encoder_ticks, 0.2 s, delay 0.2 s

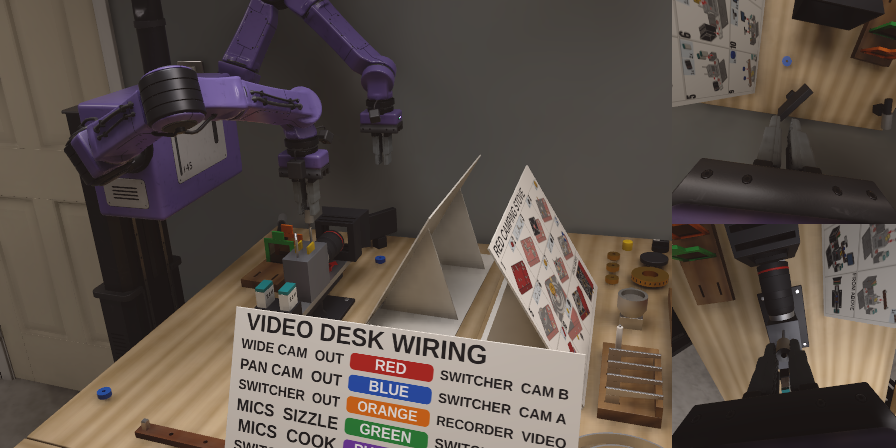R joints 119 22 70 114 86 86 -31, 383 -12 251, 1 0 -100, 100 0 1, 18. L joints 164 22 -6 118 138 54 -98, 430 340 252, 0 0 -100, -100 1 0, 13. Torso joints 810. Base. Camera 987 -1229 755, -38 85 -37, 92 38 -8
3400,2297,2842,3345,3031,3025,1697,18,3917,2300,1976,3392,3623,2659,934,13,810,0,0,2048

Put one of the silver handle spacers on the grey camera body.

3389,2295,2834,3349,3021,3012,1709,0,3917,2300,1976,3392,3623,2658,934,13,810,0,0,2048
